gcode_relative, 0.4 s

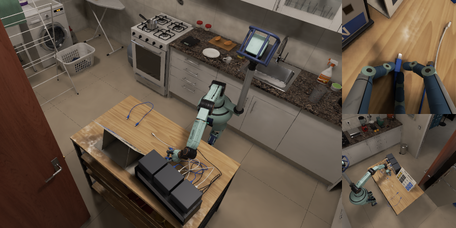R 637 44 17, 6 -61 -79, -100 -9 -1, 17, tips 0 -18 147, 16 9 146, -10 9 144. Base. Camera 1481 640 1574, -56 -41 -72, -64 77 6

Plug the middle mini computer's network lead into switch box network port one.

G91 G1 X0.7 Y-0.6 Z-4.6 A0.0 B0.0 C0.0 S17.9
M100 (thumb) 0.0 -1.0 -0.8
M100 (index) -4.4 -2.3 1.1
M100 (middle) -4.0 2.7 -0.5
